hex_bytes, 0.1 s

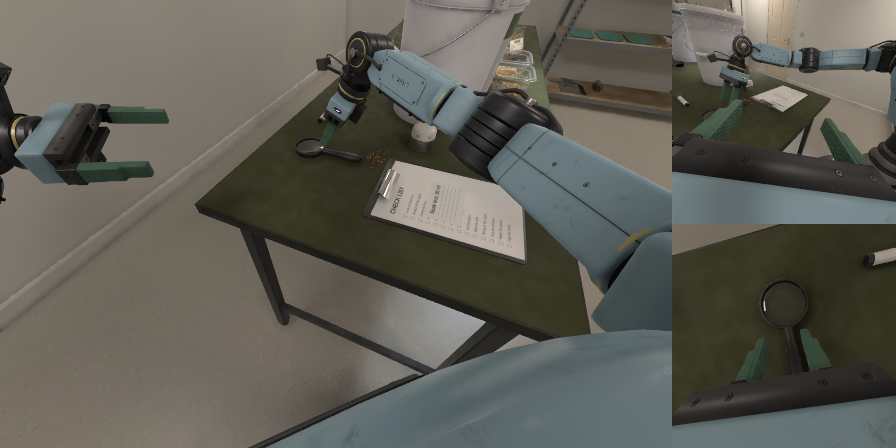R -16 357 612, -39 91 16, 38 0 92, 46. L -263 206 340, 97 10 20, 19 10 -98, 110. Camera 418, 0 75 66, 100 0 0

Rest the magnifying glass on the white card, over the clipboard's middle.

7C08138647F980081895A800800800800800800000
